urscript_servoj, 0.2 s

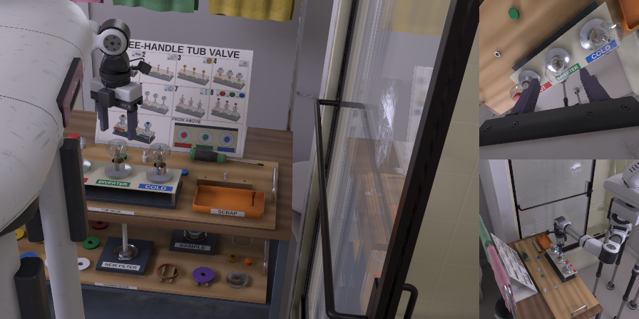R joints -33 105 82 122 73 89 -58, 583 -199 1027, 0 0 -100, -53 -85 0, 68. Torso joints 671. Base. Camera -644 -339 1700, 85 -10 -52, -8 -99 7
servoj([-0.5787, 1.8303, 1.4325, 2.1327, 1.2769, 1.5479, -1.0147])
rq_move(98)
set_torso([0.671])
set_base([0.000, 0.000, 0.0000])

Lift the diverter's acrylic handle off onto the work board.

servoj([-0.5876, 1.8292, 1.4324, 2.1342, 1.2771, 1.5517, -1.0073])
